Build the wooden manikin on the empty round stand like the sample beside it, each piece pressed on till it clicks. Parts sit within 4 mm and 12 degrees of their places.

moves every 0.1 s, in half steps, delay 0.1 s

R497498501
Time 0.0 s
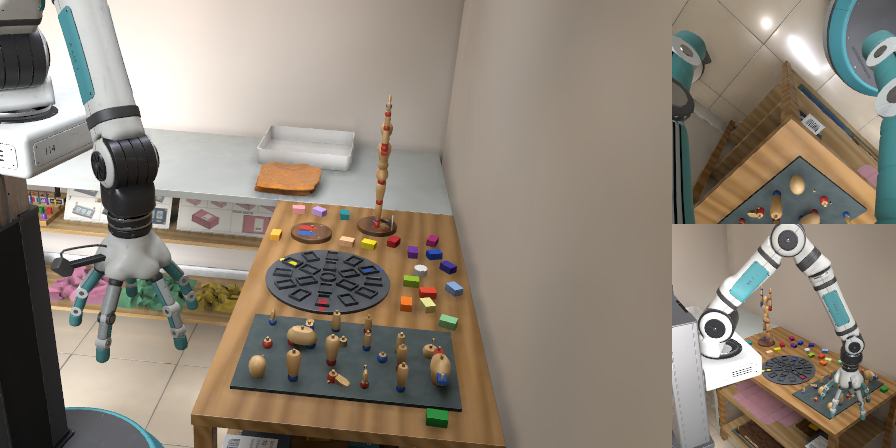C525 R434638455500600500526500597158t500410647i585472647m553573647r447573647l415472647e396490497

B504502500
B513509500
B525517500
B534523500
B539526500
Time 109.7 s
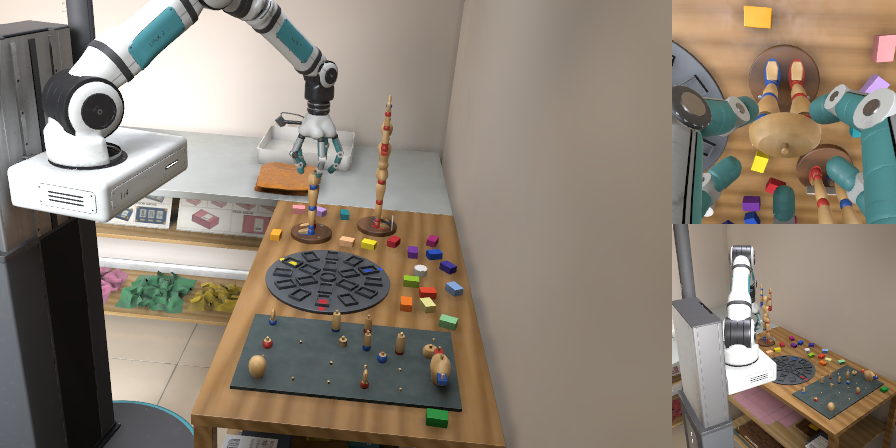C525 R496648660500600500584500554068t500458647i540487647m525534647r476534647l460487647e436529599

R496522498
R496518498
R498512499
hold
hold
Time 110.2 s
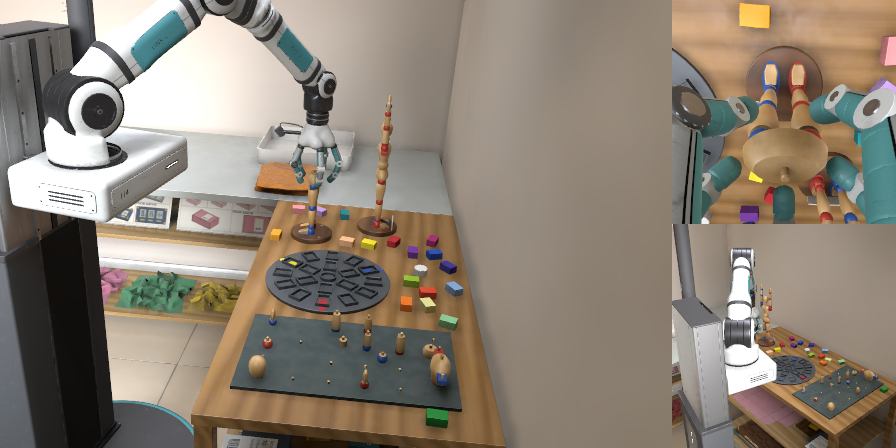C525 R496653661500600500584500554068t500458647i540487647m525534647r476534647l460487647e437532600

hold
Rt500504500i496501500m497497500r502497500l504501500
Rt500508500i493502500m495494500r504494500l507502500
Rt500510500i490503500m494491500r506491500l510503500
Rt500511500i489504500m493490500r507490500l511504500
Rt500511500i489504500m493490500r507490500l511504500
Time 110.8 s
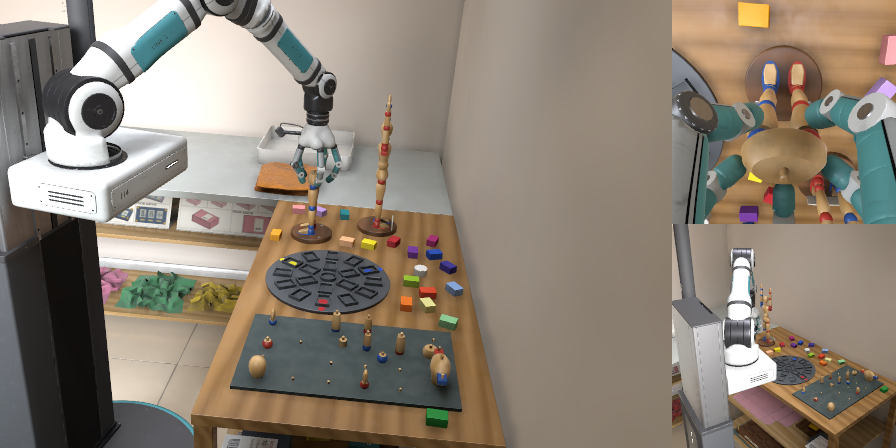C525 R496653661500600500584499554052t500467647i533489647m520528647r480527647l467489647e437531600

Rt500511500i489504500m500500499r507490500l500500499
Rt500503498i497501498m495493496r502497498l508502496
Rt500506496i492503495m490486493r505494495l516504493
Rt500509494i488504492m487480490r507491492l522506491
Rt500508496i491504495m489484493r505494496l518505493
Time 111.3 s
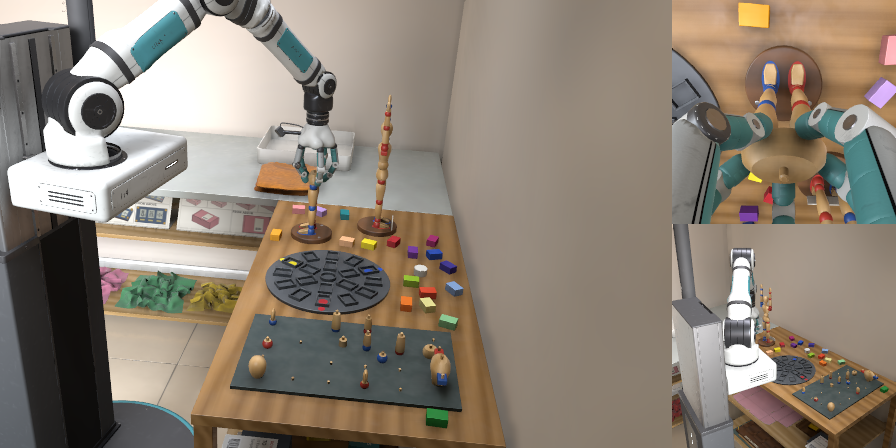C525 R496653661500600500584499554039t500473647i525491646m519527647r486518645l468490647e437531600

Rt500509496i490505495m488483492l520505492
Rt500510495i489506494m487481490r505493496l521506491
Rt500511494i487507493m486480489r506491495l523506490
Rm487481490
Rt500511495l522505491
R497500497r506492495
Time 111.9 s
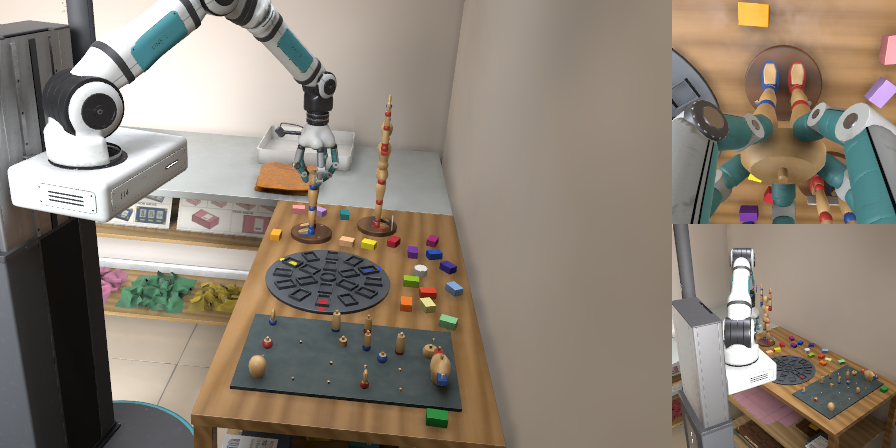C525 R496653661501600500584499554038t500474646i524491645m519527647r487518645l468490647e437531600

R497502497
R496506498
R497512497
R495516496i489508494m488480490r505492496l523505490
R495520496
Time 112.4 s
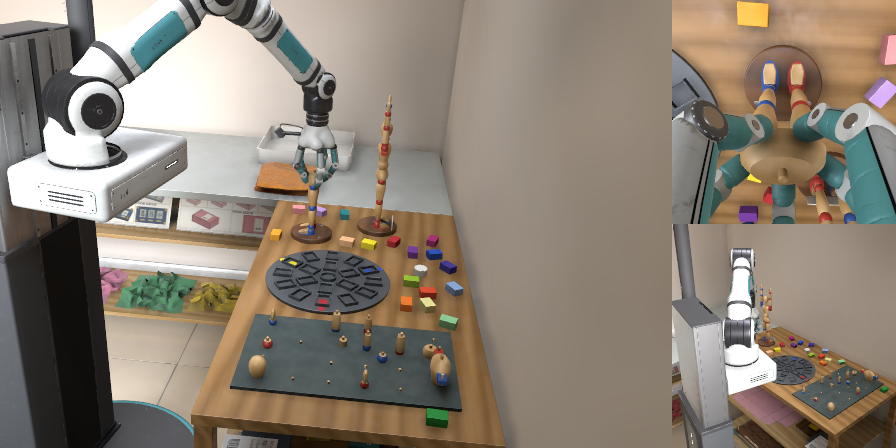C525 R496654661501600501584499554038t500474646i524491645m519527647r487518644l468490647e437532600

R493522495
R494522493i486505493m487481491r508491494l521504491
R496514494
R497502497
R497494497
